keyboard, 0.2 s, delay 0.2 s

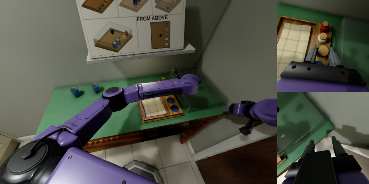R 494 493 281, 18 84 51, 95 0 -32, 60. L 202 506 454, -12 79 60, 98 0 19, 39. Base. Head 19 50. Camera 583, 0 77 64, 100 0 0

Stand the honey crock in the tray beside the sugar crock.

L> f4 w1 x8
